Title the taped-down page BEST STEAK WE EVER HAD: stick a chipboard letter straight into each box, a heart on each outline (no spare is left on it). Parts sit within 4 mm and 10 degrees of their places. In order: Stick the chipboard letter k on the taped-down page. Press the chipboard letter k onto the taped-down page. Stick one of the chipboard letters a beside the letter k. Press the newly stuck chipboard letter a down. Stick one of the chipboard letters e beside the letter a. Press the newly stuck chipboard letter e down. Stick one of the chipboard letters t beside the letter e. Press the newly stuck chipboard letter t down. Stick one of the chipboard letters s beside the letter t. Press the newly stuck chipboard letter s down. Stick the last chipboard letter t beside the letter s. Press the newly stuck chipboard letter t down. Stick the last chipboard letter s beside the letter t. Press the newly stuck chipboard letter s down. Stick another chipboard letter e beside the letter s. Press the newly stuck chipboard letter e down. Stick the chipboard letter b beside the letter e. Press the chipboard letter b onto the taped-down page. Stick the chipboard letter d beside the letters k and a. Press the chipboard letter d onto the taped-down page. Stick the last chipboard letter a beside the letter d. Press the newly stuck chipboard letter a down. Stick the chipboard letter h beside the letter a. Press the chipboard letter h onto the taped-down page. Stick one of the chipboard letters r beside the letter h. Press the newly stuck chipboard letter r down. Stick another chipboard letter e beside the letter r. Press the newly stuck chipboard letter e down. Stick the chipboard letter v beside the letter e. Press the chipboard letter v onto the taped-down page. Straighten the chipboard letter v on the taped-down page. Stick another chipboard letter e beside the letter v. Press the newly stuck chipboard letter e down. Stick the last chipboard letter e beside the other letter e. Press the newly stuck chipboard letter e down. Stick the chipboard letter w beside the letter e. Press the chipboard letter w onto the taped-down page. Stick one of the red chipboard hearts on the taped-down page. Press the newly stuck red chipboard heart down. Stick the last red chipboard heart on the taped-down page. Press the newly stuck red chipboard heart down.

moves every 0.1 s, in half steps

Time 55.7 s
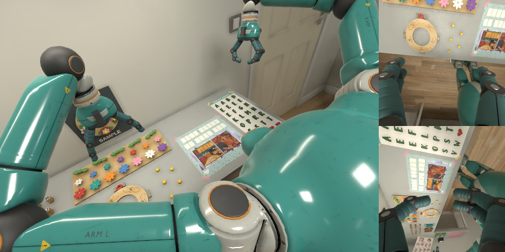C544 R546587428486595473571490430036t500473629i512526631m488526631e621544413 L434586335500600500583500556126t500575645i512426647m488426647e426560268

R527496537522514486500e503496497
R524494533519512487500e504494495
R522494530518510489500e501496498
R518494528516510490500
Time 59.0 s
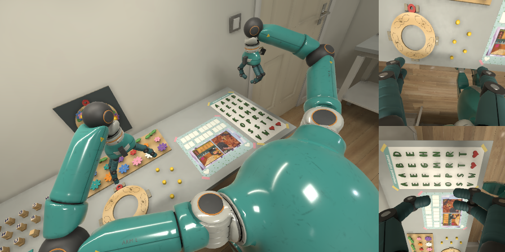C544 R556617442500600500556500417036t500473629i512526631m488526631e621593428 L434620335501600500583499556126t500575645i512426647m488426647e420597271

L499504502500500500500
hold
R498508499500502500500
R493524497500504500500e503496497
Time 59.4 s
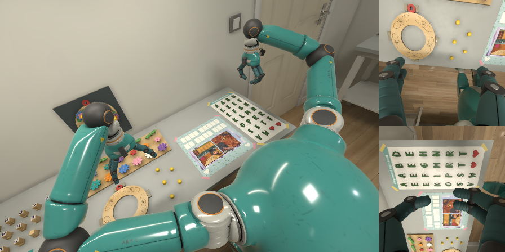C544 R555619442500600500556500417036t500473629i512526631m488526631e621594428 L434620335501600500583499556126t500575645i512426647m488426647e420597271

R486544496500508500500e505502498
R478562495500508500500e504510502
R474578495500508500500
R470584493500508500500
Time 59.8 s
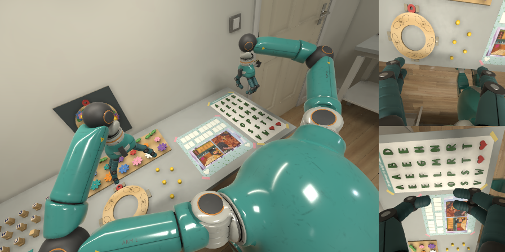C544 R550633441500600500551500414036t500473629i512526631m488526631e621595428 L434620335501600500583499556126t500575645i512426647m488426647e420597271

R470586493500510500500
R469588490500510500500
R469588490499508502500
R468588492499508502500
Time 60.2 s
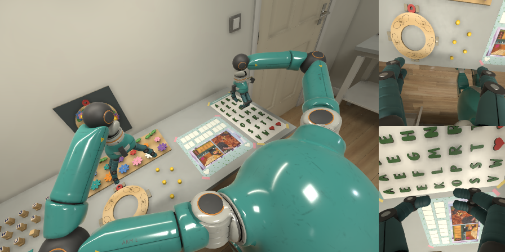C544 R543652439500600500544500410036t500473629i512526631m488526631e618602431 L434620335501600500583499556126t500575645i512426647m488426647e420597271

R470584493500508500500
R472582494500508500500
R475572493500508500500
R480556495500508500500
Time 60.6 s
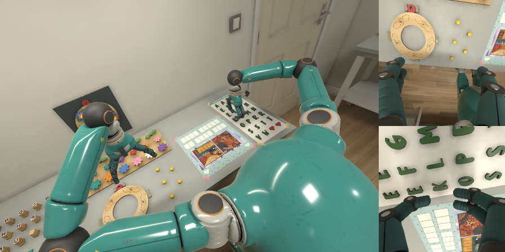C544 R537668437501600500539499408036t500473629i512526631m488526631e612609434 L434620335501600500583499556126t500575645i512426647m488426647e420597271

R486538496502508501500
R495518498
hold
hold
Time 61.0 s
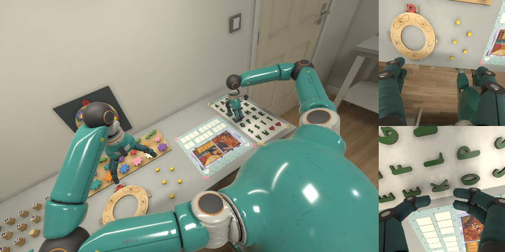C544 R536672437500600500536500407036t500473629i512526631m488526631e611611435 L434620335501600500583499556126t500575645i512426647m488426647e420597271

R504512495
R506524492
R505524494
R501516498
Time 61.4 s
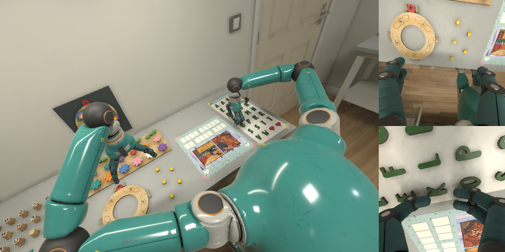C544 R537676436500600500536500407036t500473629i512526631m488526631e612612434 L434620335501600500583499556126t500575645i512426647m488426647e420597271

hold
hold
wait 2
R500502500
R500504500
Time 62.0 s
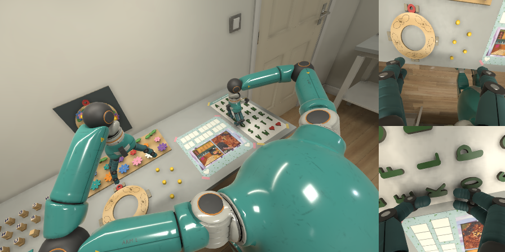C544 R537676436500600500536500407036t500473629i512526631m488526631e612613435 L434620335501600500583499556126t500575645i512426647m488426647e420597271

hold
R500502500
R500504500
hold
R500500500
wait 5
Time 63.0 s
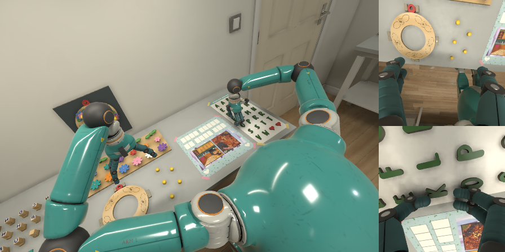C544 R537677436500600500536500407036t500473629i512526631m488526631e612613435 L434620335501600500583499556126t500575645i512426647m488426647e420597271

R498498505497498501500t500499501
R498498510
R498500508
R498502504
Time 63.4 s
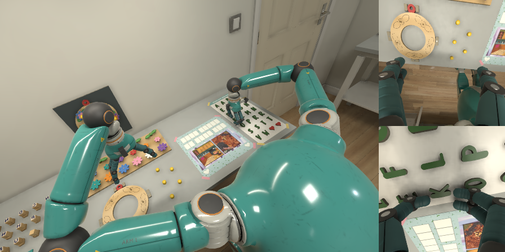C544 R537677437500600499537499407036t500472630i512526631m488526631e611613435 L434620335501600500583499556126t500575645i512426647m488426647e420597271

R500504500t500501500
R500506500
R500504500
hold
Rt500504500i500496500m500496500
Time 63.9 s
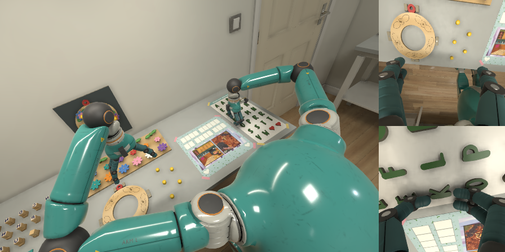C544 R537677437500600499537499407036t500473630i512526631m488526631e611614435 L434620335501600500583499556126t500575645i512426647m488426647e420597271

Rt500505500i500495500m500495500
Ri500495500m500495500
Rt500499499i500498500m500498500
Rt500500498i500499499m500500499
